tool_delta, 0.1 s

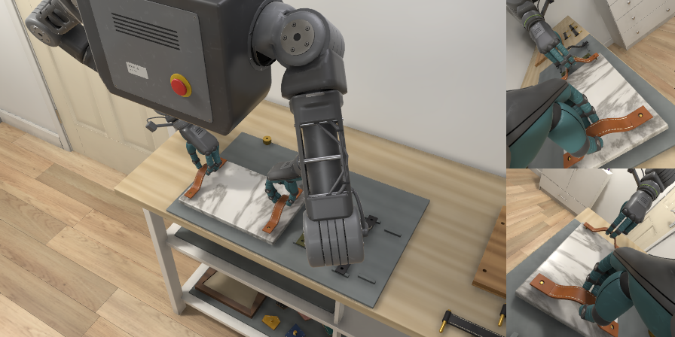R 19 1010 950, 1 100 0, -85 0 53, 21, tips 15 29 124, 24 65 125, 6 65 125, -10 41 61. L -195 1011 1086, 0 100 1, -85 0 53, 21, tips 16 -28 124, 24 -63 125, 7 -64 125, -10 -41 61. Base. Camera 1094, -4 69 73, 100 6 0

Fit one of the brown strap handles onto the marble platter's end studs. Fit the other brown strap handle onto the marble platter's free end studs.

R500500502500500500485t500505499i500499500m500498499r500500500 L500500501500500500485t500494499i499504499m500502499r500500500 B500500500
